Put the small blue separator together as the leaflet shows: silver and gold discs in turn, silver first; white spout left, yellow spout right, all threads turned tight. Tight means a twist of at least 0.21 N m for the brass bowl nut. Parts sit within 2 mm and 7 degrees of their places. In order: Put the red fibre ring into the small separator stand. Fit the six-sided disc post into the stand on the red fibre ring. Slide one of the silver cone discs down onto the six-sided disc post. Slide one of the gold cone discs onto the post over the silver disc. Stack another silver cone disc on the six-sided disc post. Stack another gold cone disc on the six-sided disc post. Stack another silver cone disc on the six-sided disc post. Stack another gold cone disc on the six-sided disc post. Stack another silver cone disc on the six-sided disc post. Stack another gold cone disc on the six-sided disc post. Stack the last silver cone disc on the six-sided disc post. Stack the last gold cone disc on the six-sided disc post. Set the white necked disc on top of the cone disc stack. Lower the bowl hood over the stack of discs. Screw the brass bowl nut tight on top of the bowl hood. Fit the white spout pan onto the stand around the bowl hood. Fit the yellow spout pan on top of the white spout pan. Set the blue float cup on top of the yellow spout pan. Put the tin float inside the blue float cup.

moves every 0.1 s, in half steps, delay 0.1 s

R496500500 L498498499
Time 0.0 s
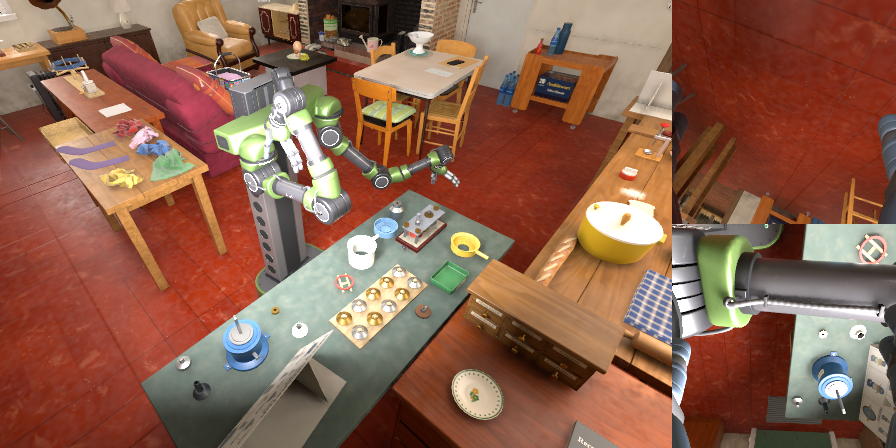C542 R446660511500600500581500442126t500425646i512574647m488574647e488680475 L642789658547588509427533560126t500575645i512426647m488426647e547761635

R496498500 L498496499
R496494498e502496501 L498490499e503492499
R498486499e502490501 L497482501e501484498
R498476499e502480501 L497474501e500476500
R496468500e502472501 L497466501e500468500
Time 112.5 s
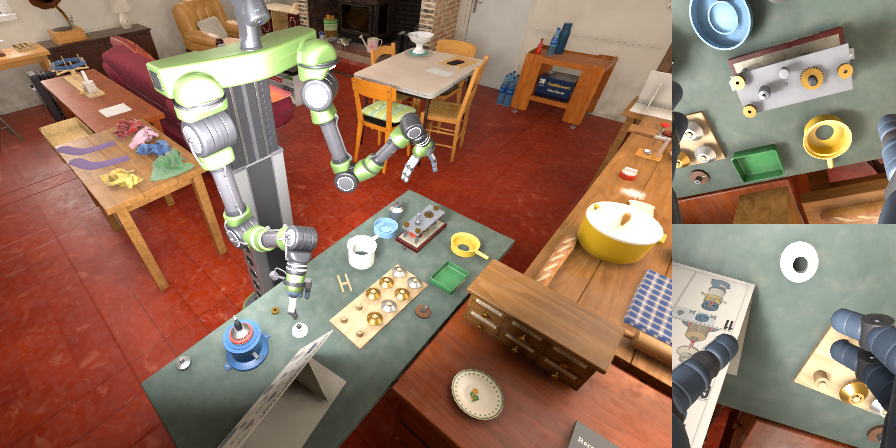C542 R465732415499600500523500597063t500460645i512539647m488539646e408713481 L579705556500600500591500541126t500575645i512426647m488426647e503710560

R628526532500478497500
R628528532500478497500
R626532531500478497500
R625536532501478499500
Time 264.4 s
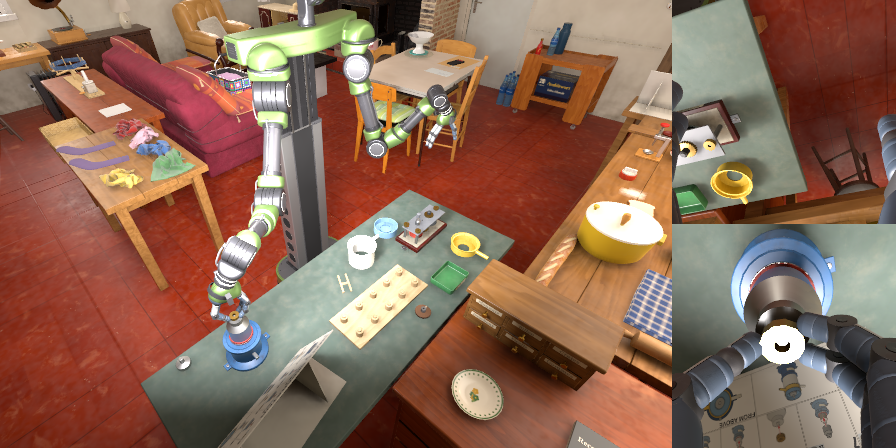C542 R414727403501600500582499557022t500478645i512517646m488516645e433692497 L617705623500600500591500540126t500575645i512426647m488426647e541710629

R502494504500644503500t500514495i500491497m500492498
R502494504500636503500t500510497i500493498m500494498
R500494506501596501500t500503499i500498499m500498499
R500494506501544501500t500499500i500501500m500501500
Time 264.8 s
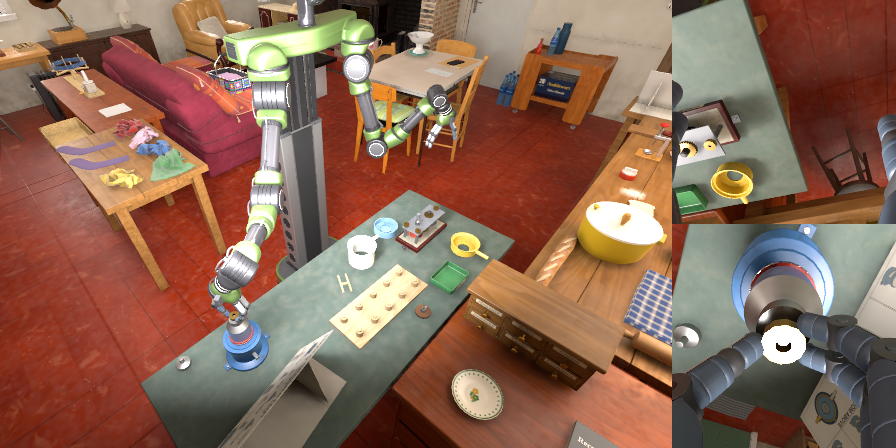C542 R414727403501600499598499479020t500479644i512517646m488516645e434680485 L616705623500600500592500540126t500575645i512426647m488426647e541710629

R502496504501470501500t500498500i500502500m500502500
R502496504500412500500
R502498504500374500500
R499496504500362500500
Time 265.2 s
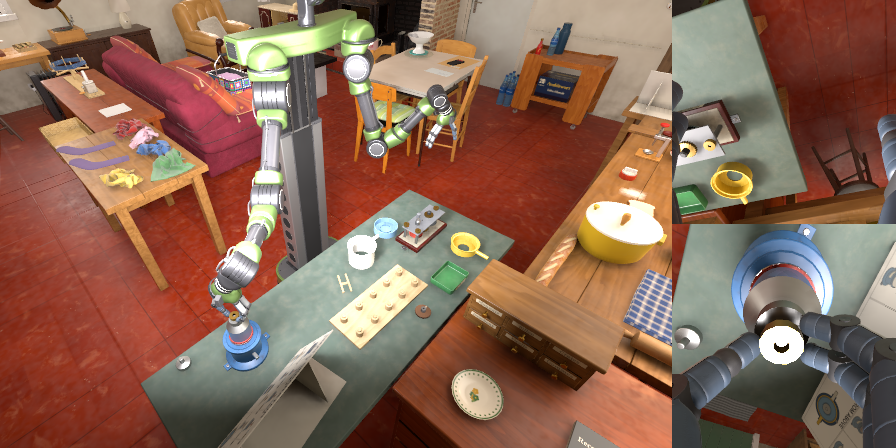C542 R414727403501600500599499487025t500476645i512519646m488518645e435680485 L617705624500600500591500540126t500575645i512426647m488426647e541710629

R497498503500358500500
R499498501499358501500
R500498503499358501500
R499496504497366500500t500498501i500499501m500500501
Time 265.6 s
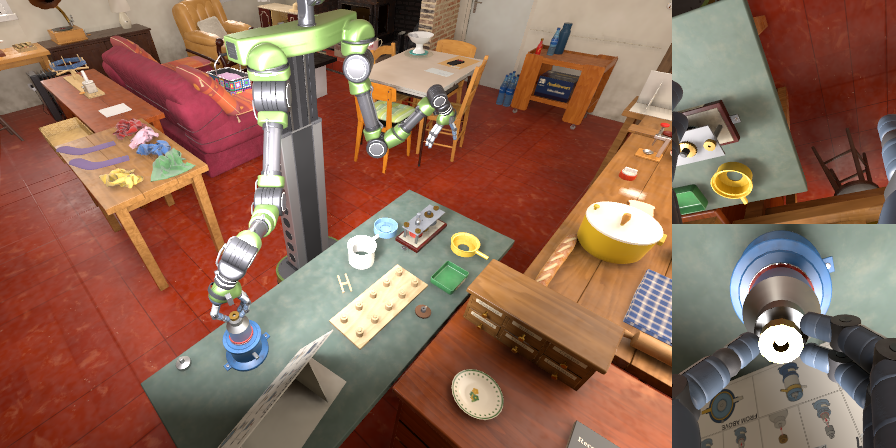C542 R414727403501600501583499556026t500476645i512519646m488518645e434691496 L617705624500600500591500540126t500575645i512426647m488426647e541710629

R497496503497404500500t500502500i500499500
R497498503497456500500t500508498i500495499m500496499
R499498501500528500500t500515496i500490497m500491497
R500500503500588500500t500514496i500490497m500490497
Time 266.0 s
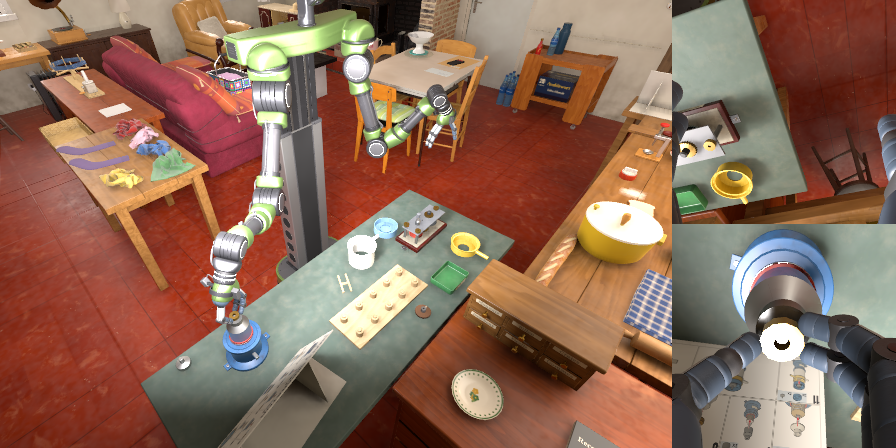C542 R414727403500600500537500593024t500477645i512518646m488518646e431695501 L617705624500600500591500540126t500575645i512426647m488426647e541710629

R502498504500626500500t500513496i500490497
R502498504499640501500i500490497
R502498504499644501500
R500498503500644503500
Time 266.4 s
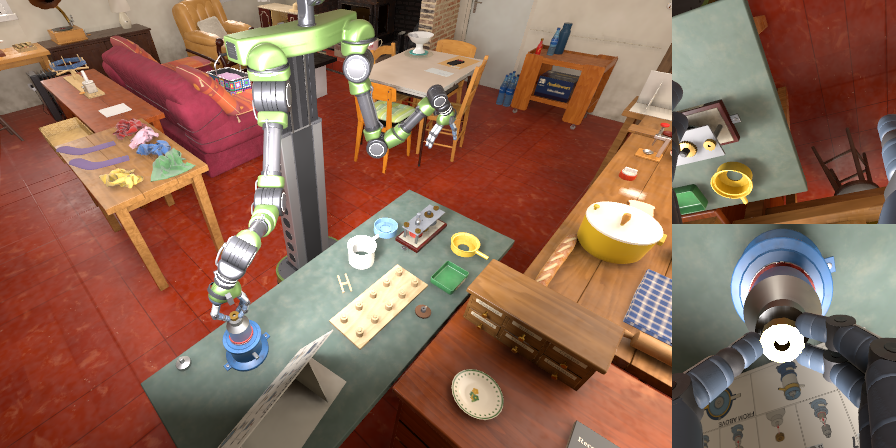C542 R414727403501600500587499549020t500479645i512516646m488515645e433692497 L617705623500600500591500540126t500575645i512426647m488426647e541710629

R499498504501646501500
R499496504501638501500t500510497i500493498m500494498
R500496506501598501500t500503499i500497499m500498499
R500498506503544503500t500499500i500501500m500501500
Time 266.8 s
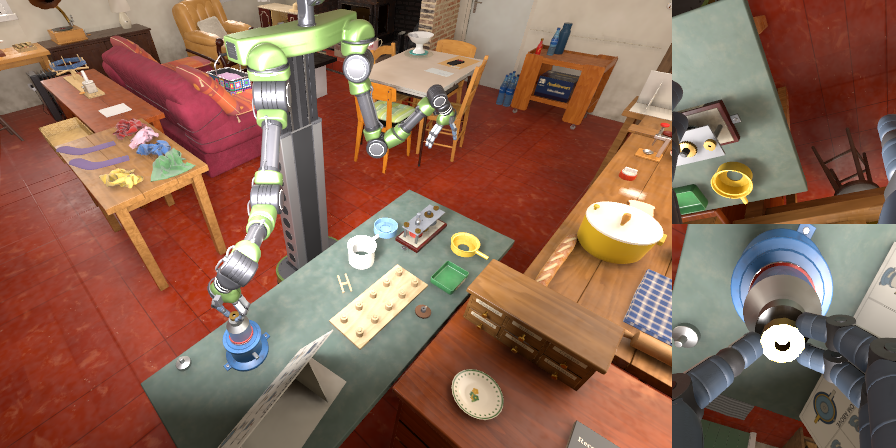C542 R414727402501600499596499471020t500478645i512517646m488515645e434680485 L617705623500600500591500540126t500575645i512426647m488426647e541710629

R500498506501470501500t500498500i500502500m500502500
R500498506500414500500t500498500i500502500m500502500
R500498506500376500500
R499496504500362500500t500499500
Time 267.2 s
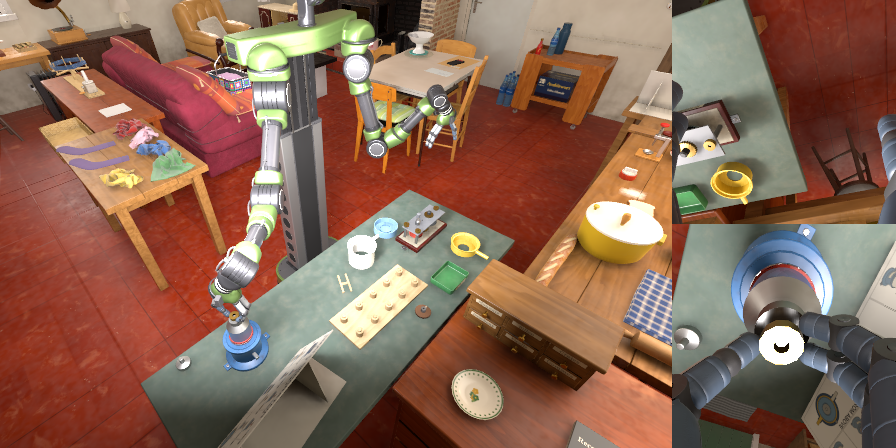C542 R414727403501600500598499478025t500476645i512518646m488517646e435680485 L617705623500600500591500540126t500575645i512426647m488426647e541710629

R499496504499358501500
R497498503499356501500
R499498501499356501500
R497498503497366500500t500503501i500499501m500500501
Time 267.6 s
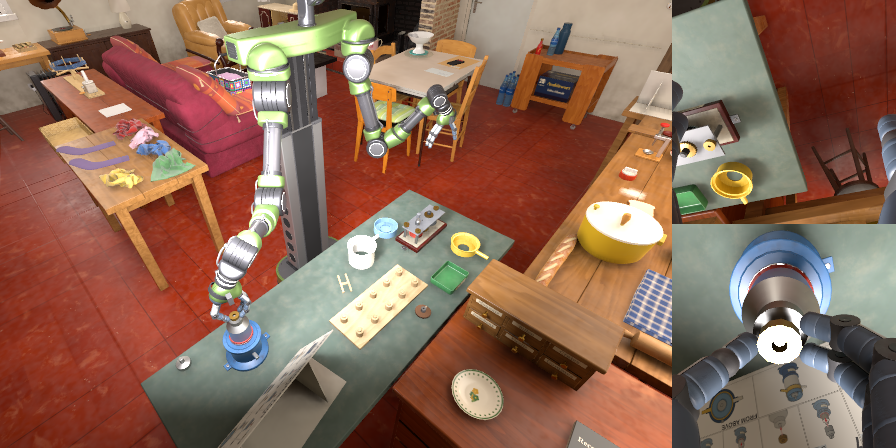C542 R414727403501600501583499556027t500475645i512519646m488518646e434691496 L617705624500600500591500540126t500575645i512426647m488426647e541710629

R499496501497406500500t500501500i500499500m500501501
R497498503497458500500t500505499i500496499m500497500
R500496503500528500500t500510496i500492497m500493497
R500498503500586500500t500515495i500488496m500488496
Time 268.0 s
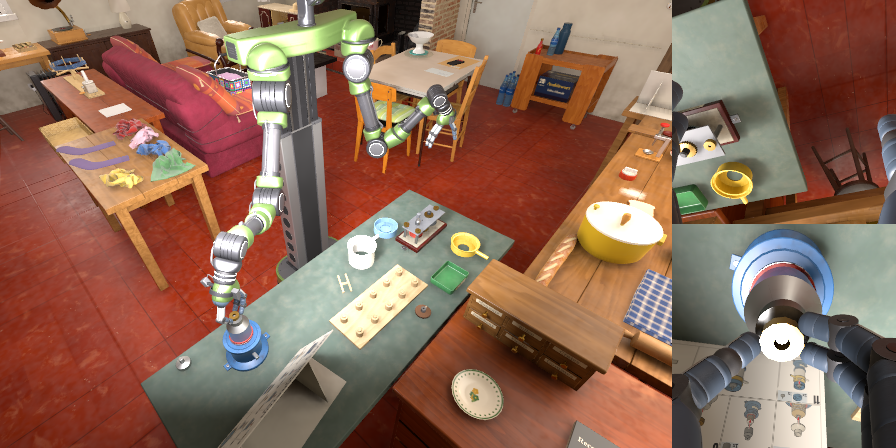C542 R414727403500600500537500593024t500477645i512518646m488517646e431695502 L616705624500600500591500540126t500575645i512426647m488426647e541710629

R500498503500624500500m500491497
R500496503499640501500t500513496
R500496503499646501500
R500496503500646503500
